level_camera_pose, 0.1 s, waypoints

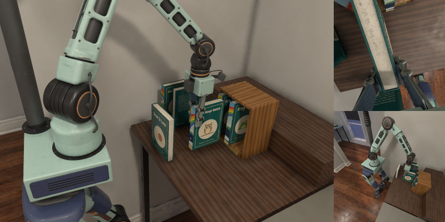R 117 593 907, 0 100 0, 48 0 -88, 25. Base. Camera 752, 1 53 85, 100 -2 0
R529648477500600500548500412025 B500500500

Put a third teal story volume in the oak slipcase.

R538648482500600500547500412001
